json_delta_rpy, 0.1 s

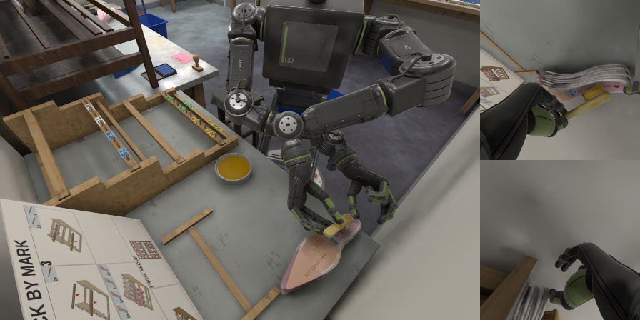R 531 252 853, 96 6 -27, -4 99 10, 41, tips 14 19 124, 23 74 125, 6 75 125, -10 40 66, -21 39 60. L 618 152 929, 47 88 -10, -54 37 75, 4, tips 14 -40 125, 21 -58 127, 4 -60 126, -12 -60 123, -28 -65 110. Base. Camera 901 40 1387, -63 -21 -75, -31 95 -1

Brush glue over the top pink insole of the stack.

{"right": {"grip": 0.44}, "left": {"position": {"x": 15.2, "y": -11.4, "z": 2.8}, "rotation": {"roll": 0.4, "pitch": 1.4, "yaw": 0.0}, "grip": 0.00, "thumb": {"thumb_x": -1.8, "thumb_y": 9.6, "thumb_z": 2.9}, "ring": {"ring_x": -0.2, "ring_y": 1.1, "ring_z": -1.4}}}
